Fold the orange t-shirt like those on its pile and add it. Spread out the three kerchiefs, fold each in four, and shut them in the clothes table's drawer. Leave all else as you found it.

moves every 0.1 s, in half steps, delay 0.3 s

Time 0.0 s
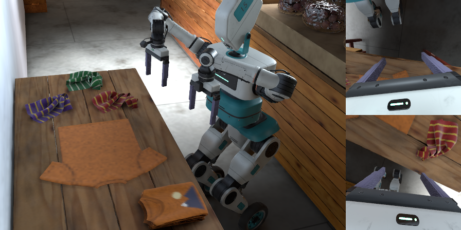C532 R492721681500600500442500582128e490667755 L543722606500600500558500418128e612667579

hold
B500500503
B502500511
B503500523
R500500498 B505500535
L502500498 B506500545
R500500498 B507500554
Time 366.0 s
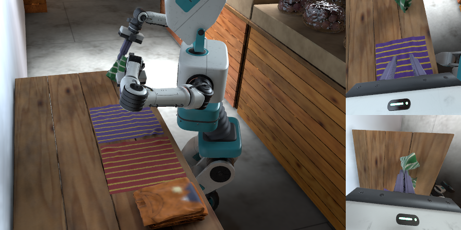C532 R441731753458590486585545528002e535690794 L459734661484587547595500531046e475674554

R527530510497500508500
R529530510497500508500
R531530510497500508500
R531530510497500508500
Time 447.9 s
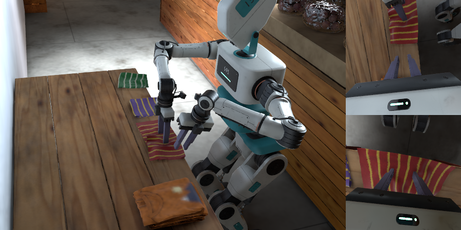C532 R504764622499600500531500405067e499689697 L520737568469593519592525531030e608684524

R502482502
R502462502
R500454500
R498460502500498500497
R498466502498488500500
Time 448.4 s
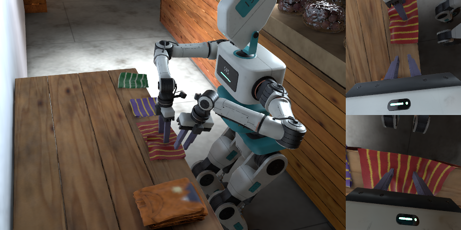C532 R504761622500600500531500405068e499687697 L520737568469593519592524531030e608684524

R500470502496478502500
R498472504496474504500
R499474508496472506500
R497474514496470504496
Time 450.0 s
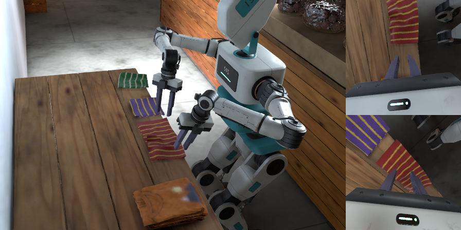C532 R502739637493599486587499451050e498680722 L520737568469593519592525531030e608684524

hold
hold
B491500500
B475500500
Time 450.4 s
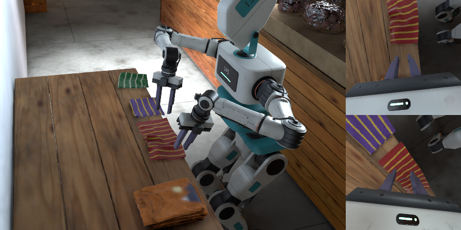C532 R502739639492599485589500455050e498680723 L520737568469593519592525531030e608684524

B461500500
B455500500
B459500500
B472500500
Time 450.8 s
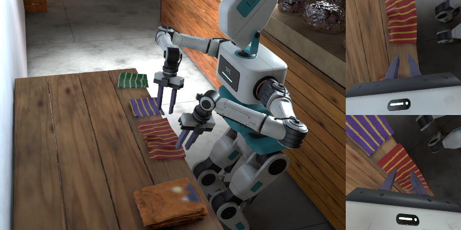C532 R508739641492599485589500455050e507680726 L526737571469593519592524530030e617684527

R498502500 B489500500
hold
hold
hold
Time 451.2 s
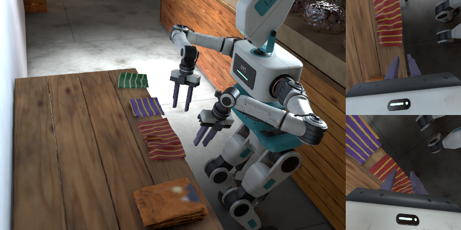C532 R523739646492598485589500455050e518680730 L541736575469593518592525530030e629684531

hold
hold
R498500502500498502500 L500500502500500500503
R495500512501488508500 L501500512498500504500
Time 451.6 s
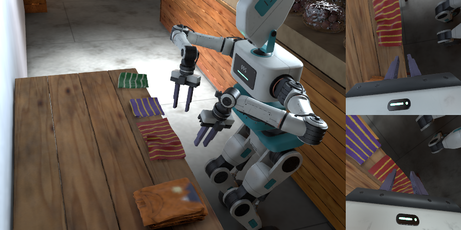C532 R523739646492599485589500455050e518680730 L540736575469593519592525531030e629684531

R492502521499478514500 L502502522496500506504
R490504525499472518500 L502504524494498506500
R488504523501472518497 L500506524494498506506
R488506521501472518500 L498510522495500508500
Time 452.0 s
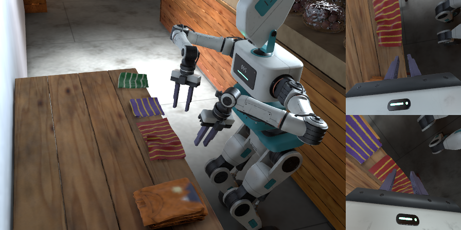C532 R522739648489598484592504460050e519680733 L541737577467593518592527530030e629684531

R488508521501472518500 L498512522495500508500
R489510519501472516500 L498512520496500506500
R489510515499472516500 L496514520496500506504
R489512513499472518500 L493516519495498508500
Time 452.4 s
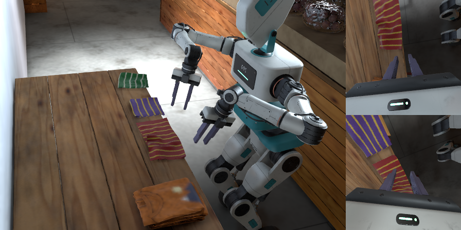C532 R519740652479596481597517481048e520681740 L540738582462591513590533530036e628684531

R491514511501472518500 L491518519495498508500
R491516511501472518500 L491520519496500506500
R491516509499472518497 L491520519496500506503
R492518507499474518500 L489520517495500508500
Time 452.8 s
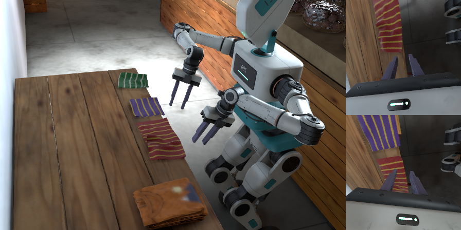C532 R517743656471592475595530502047e521683746 L539741587457590510587539529040e625685532

R492520505499474518500 L489522515495500508500
R490522501498480520500 L485526513495498514500
R488526501496490522500 L483530513494498521500
R486536499494496525500 L481538512492500523500
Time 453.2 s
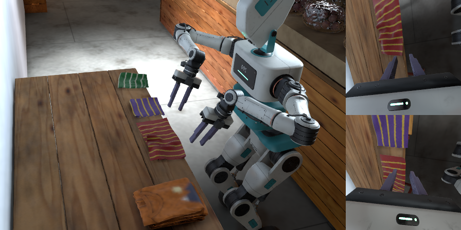C532 R515746657465589470589542519047e523686751 L537745590452588507585544528043e622686532

R484544495492498527500e500536500 L479544510492502527503e486526503
R481550493490500527500 L477550510490500527500
R483550491490500527503 L479548510492500527500
R490532495495500516500 L487530507495500516500
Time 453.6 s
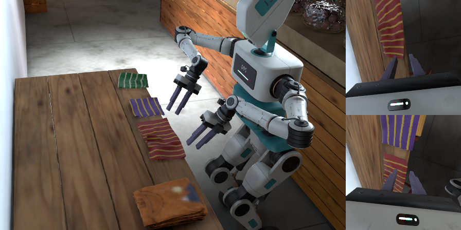C532 R512753657452579463577559526044e524693754 L533754593439579502577558525043e618691532

L496508500498500506500
hold
R500500500 L500500500
hold
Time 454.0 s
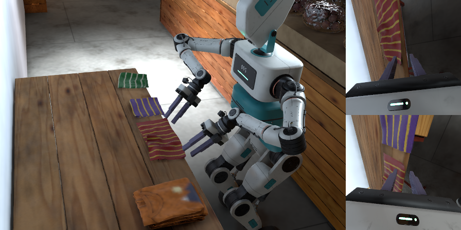C532 R509762656441569459567571522044e524701753 L529762595428569498567570522046e615697533

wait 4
L500500498
hold
hold
hold
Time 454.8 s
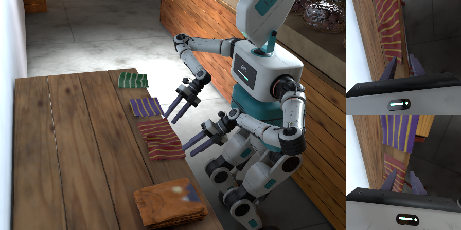C532 R509762656441569459567570522047e524701753 L529762595428569498567570522046e615697533

R481506493 L484506495
R467514489498500500500 L469512490
R475520492498500500500 L475518494
R492520499 L492520499
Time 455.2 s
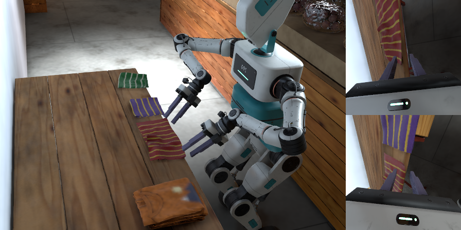C532 R508762655441569459567571522047e524701753 L528762594428569498567571522046e615698533

R500518500 L500520498
R502518500 L500518498
R504512502 L504512502
R506504504e500498498 L508504503
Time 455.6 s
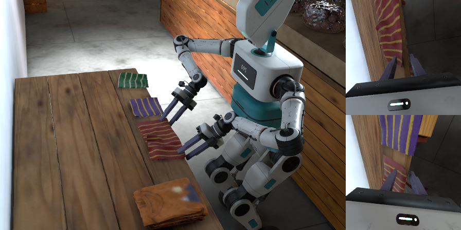C532 R505766654441569458567571522047e524703753 L525766593428569498567570522046e613699534

R510504503e498494496 L510504505500502500500
R512502503e500500498 L512504505
R512502505e502504500 L514504503
R510502505500500498490e502502502 L512502503500498498490
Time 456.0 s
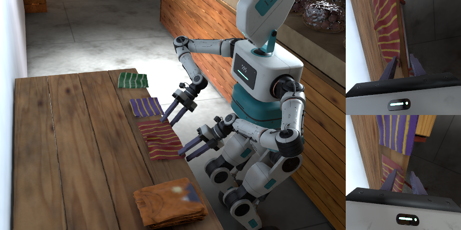C532 R506767655440568458567571522047e524703752 L526767593427569498567571522047e614700534

R504496502 L506498502
R498490500500500500478 L498492500502500498479
R496488498 L494484496
R496492498502500498490 L492484497500500500468
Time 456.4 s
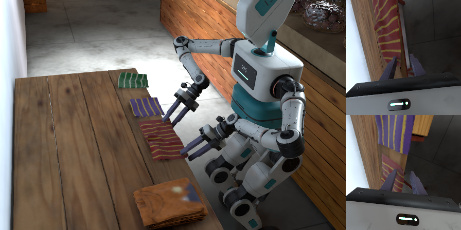C532 R507767655440568458567571522039e524704753 L528767594428569498567571522046e614701534

R492488497502500498490 L492486497
R492488497500500498492 L492490497500500500493
R490486497500500500492 L490486497500500500493
R490488497 L490490497500500498495
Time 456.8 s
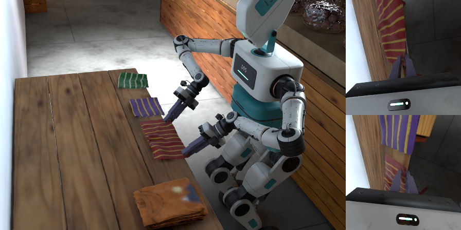C532 R506764655441569459567571522015e524702753 L527764594428569498567571522014e614699533

R492492497500500500495 L492492499500500500500
hold
hold
hold
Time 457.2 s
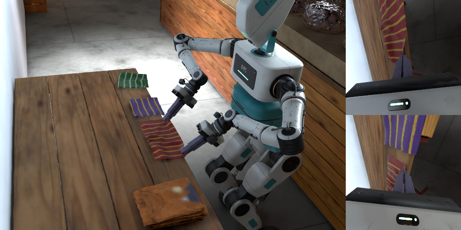C532 R504762654441569458567571522002e523700753 L525762593428569498567571522002e614698533

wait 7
R496484500503500492500 L498484496501500492500
R494466500505500486500 L494466496505500484500
R496458500507500481500e500474502 L494458496507500481500e492454503
R498458500507500481500 L498458498507500481500
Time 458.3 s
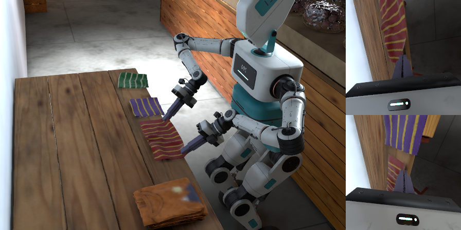C532 R504760654442571459568569523002e524699753 L524760593429570498569569522002e614696533

R498456500505500482500e500444496 L500456500505500482500e494478502
R500454500505500484500 L500454500505500482500e490466505
R504450502507500481500 L502452502507498481500e490460505
R506446504507500481500 L504446502507498483500e492464507
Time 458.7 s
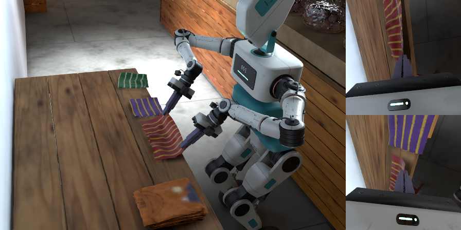C532 R503751654452580462577558525002e523690754 L524751592440580502578558525002e612689534

R508440501507500481500 L508442501505500482500e489466509
R508438501507500481500 L508438503507500481500e491464509
R510442501505500482500 L510442505507500481500e489470509
R512452503505500482500 L512452505505500482500
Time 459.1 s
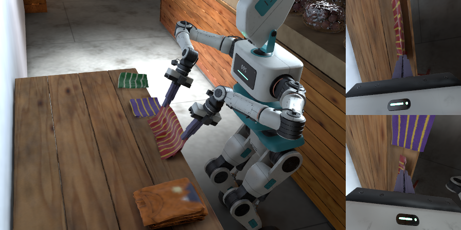C532 R504741655462586466584548528002e524683753 L524741592449586505583548528002e611682535

R516470505507500481500 L514468505505500482500
R523486506507500481500 L521486506507500481500
R535498511507502481500 L535498511507500481500
R547504516506500479500 L549504514506500479500
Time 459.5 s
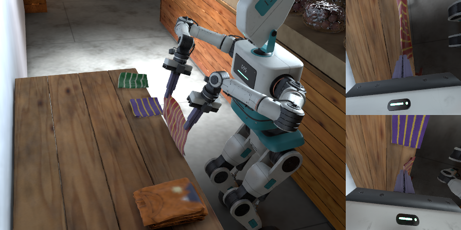C532 R507729655477593470590532530002e524675750 L527729594464593509590532530002e608675537

R545508514507500481500 L547506514506500479500
R535510511507500483500 L535510511507500481500
R525516508505500486500 L523518508505500486500
R517524507503500490500 L516524505503500490500
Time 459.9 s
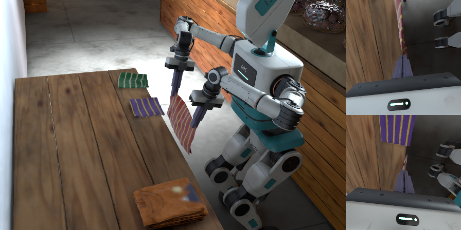C532 R516729658490596475594518531002e524675750 L536729596477596514594517531002e607675537

R512534505503500492500 L512532505501500492500
R510540503503500492500 L510540503502500494500
R506546502501500492500 L508548501503500492500e498512498
R504548500501500492500 L506548502503500492500
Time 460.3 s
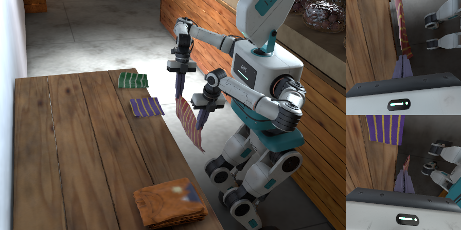C532 R520734660498598478595509531002e523678749 L540734598486598517595508531002e606676537

R502532502 L502530502
hold
hold
hold
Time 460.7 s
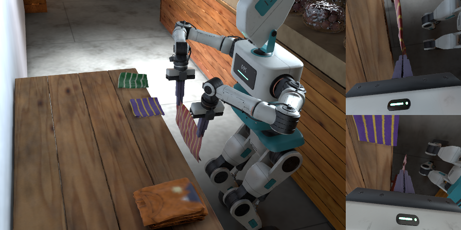C532 R521743660503598479595503531002e522682749 L542743598491598519595503531002e605679537

hold
hold
hold
hold
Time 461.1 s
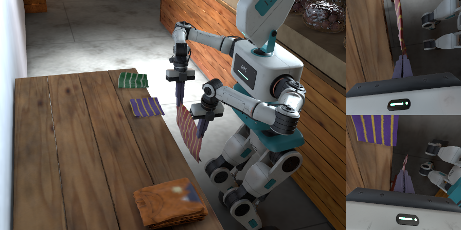C532 R521743660503598479595504531002e522682749 L542743598490598519595503531002e606679537

hold
hold
hold
hold
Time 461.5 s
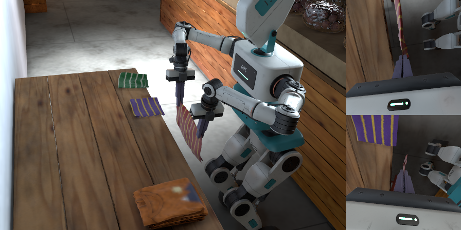C532 R521743660503598479595504531002e522682749 L542743598490598519595503531002e606679537

hold
hold
hold
hold
